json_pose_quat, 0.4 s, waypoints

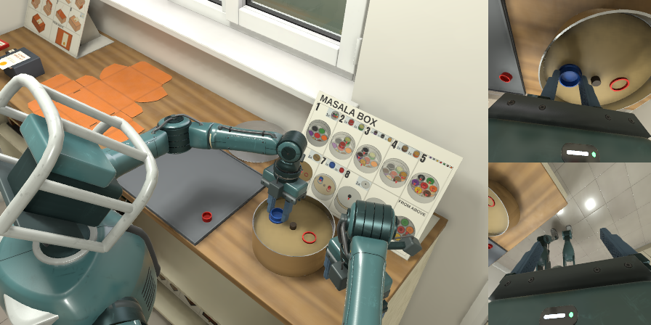R 442 -238 290, 0 0 -100, 0 -100 0, 110. L 518 140 87, -17 -7 -98, 37 -93 1, 37. Base. Camera 86 -553 1035, 31 65 -69, 90 -43 0
{"right": {"position": [0.442, -0.238, 0.290], "rotation": [0.000, -1.000, 0.001, 0.000], "gripper": 0.110}, "left": {"position": [0.518, 0.140, 0.087], "rotation": [0.020, 0.978, 0.187, -0.091], "gripper": 0.037}, "base": [0.000, 0.000, 0.000]}

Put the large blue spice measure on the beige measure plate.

{"left": {"position": [0.518, 0.140, 0.086], "gripper": 0.047}}
